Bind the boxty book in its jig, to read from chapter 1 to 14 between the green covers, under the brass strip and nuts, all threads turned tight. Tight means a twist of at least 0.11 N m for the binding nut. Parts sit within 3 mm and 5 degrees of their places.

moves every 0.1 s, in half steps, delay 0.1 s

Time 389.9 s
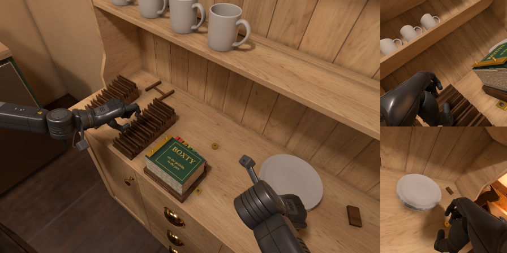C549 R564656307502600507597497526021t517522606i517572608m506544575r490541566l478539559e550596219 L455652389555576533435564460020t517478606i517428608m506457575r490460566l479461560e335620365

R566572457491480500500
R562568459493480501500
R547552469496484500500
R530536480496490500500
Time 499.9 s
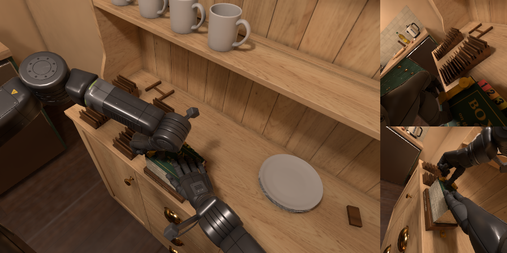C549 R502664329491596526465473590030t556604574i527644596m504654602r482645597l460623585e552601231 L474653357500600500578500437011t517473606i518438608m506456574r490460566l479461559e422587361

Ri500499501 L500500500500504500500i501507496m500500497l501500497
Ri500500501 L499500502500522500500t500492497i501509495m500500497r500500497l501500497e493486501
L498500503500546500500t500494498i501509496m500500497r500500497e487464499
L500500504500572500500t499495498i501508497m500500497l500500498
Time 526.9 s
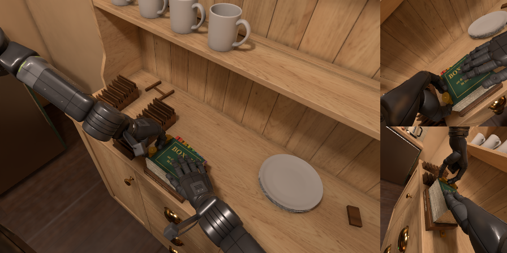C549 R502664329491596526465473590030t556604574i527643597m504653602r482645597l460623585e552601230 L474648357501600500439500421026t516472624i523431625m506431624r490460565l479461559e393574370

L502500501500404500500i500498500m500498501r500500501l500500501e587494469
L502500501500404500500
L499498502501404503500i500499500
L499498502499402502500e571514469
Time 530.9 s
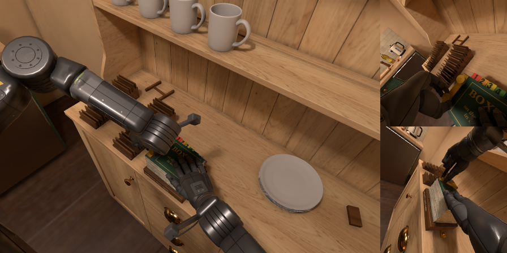C549 R502664329491596526465473590030t556604574i527643597m505653602r482646596l460623585e552601230 L475648357499600500550501413015t518469624i524439625m506439626r490458556l478458551e418577360

Rr500499501 L500500500500542500500
Rm500477519 L497500501498540499500e477486508
L497500501498526499500
hold
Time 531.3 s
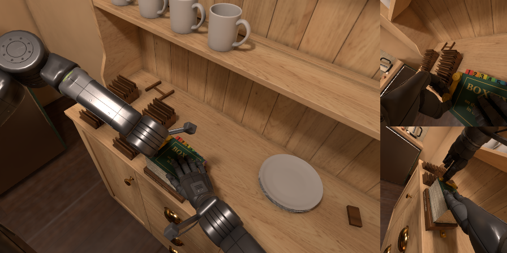C549 R502664329491596526465473590030t556604574i527643597m504653602r482645597l460623585e552601230 L475648357500600500527500404015t518469624i524439625m506440626r490458556l478458551e414575362

hold
L500500500500518500500t498471488m500515493r500499500
L499500502500536500500
L497500501500544500500
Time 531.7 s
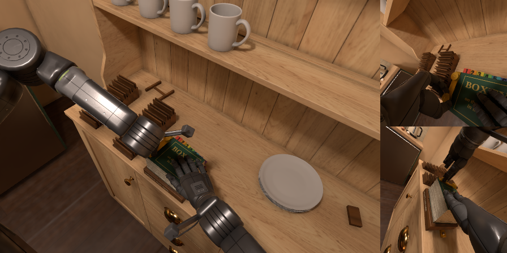C549 R502664329491596526465473590030t556604574i527643597m504653602r482645597l460623585e552601230 L475648357499600500514500401015t518469624i524439625m507439626r490457556l478458551e411574363

L497500501500542500500
L500500500500528500500
hold
L499500502498502499500
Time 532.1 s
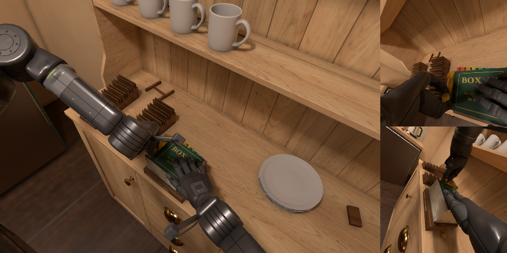C549 R502664329491596526465473590030t556604574i527643597m504653602r482645597l460623585e552601230 L475648357499600501495501400015t518469624i525439625m507439626r490457556l478458551e407574364

hold
Lt497471488
L498500499500502500500
L498500499500516500500
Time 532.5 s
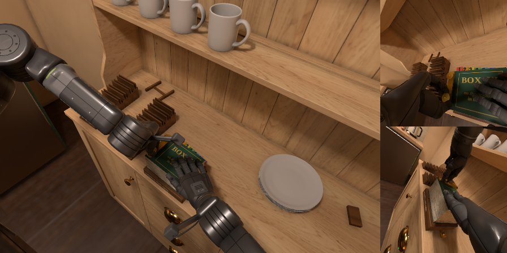C549 R502664329491596526465473590030t556604574i527643597m504653602r482645597l460623585e552601230 L475648357500600501494500400015t517469624i525439625m507439626r490457556l478458551e407574365

L497500501500528500500
L497500501498524499500
hold
hold
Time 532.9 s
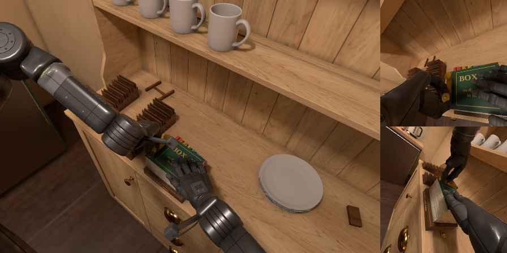C549 R502664329491596526465473590030t556604574i527643597m504653602r482645597l460623585e552601230 L475648357500600500481500402015t517469624i525440625m507439626r490457556l478458551e404574366

L497500501499516502500t499468486i496516494m498518491e490494501
L497500501499530502500t499466484i496517493
L497500501500524500500i497518493m498519490
Ri499499501
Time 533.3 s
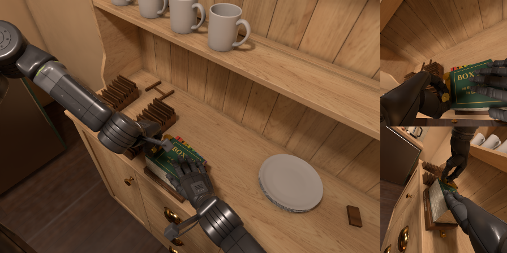C549 R502664329491596526465473590030t556604574i527643597m504653602r482645597l460623585e552601230 L475648357499600500468500405015t517469624i524440625m508439626r490457556l478458551e401573367

Lt499465484i497518493
Li495516493
L500500500498504499500t501465484i495515494
L497500501498516499500
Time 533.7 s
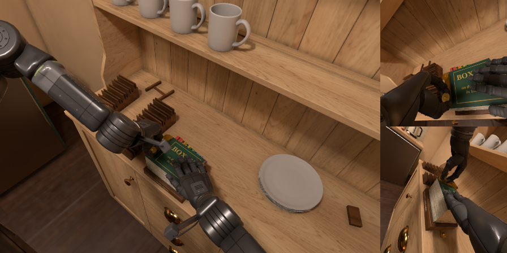C549 R502664329491596526465473590030t556604574i526643597m504653602r482645597l460623585e552601230 L475648357500600501467500406015t514469624i524441625m511438626r490457556l478458551e400573367

Rm500477520 L497500501500528500500
L497500501500522500500
Ri500499501 Lt503465484i496516494m494521490
hold
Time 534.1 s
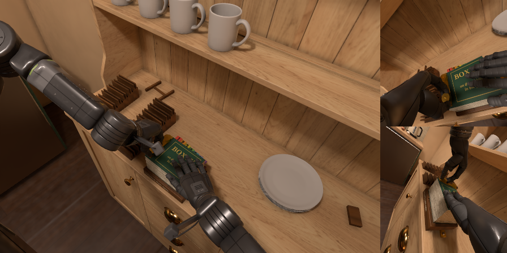C549 R502664329491596526465473590030t556604574i526643597m504654602r482645597l460623585e552601230 L475648357500600501455501411015t514469624i524440625m510438626r490457556l478458551e397574369

Rm500478519 L496500502499502502500
Lt504467484i497519492m505514493
Ri500499501
L497500505500502500500
